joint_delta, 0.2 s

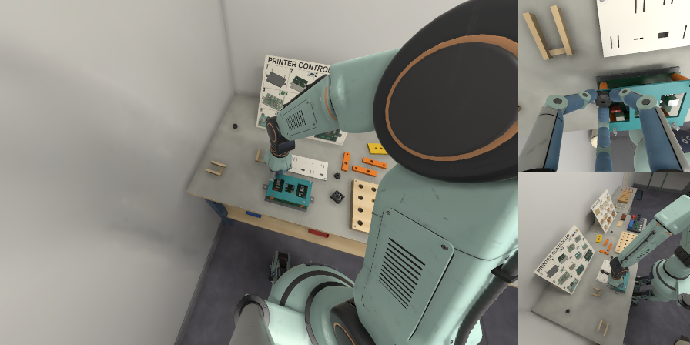R joints -35 24 117 -6 34 168, 342 250 74, 0 1 -100, -61 -79 0, 21, tips 0 -20 146, 16 9 147, -16 9 146. Torso joints 288. Base. Camera 32 228 669, 44 13 -89, 28 -96 0

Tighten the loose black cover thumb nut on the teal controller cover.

R500499501499500501506t500496500i504503500m496501500 B500500500
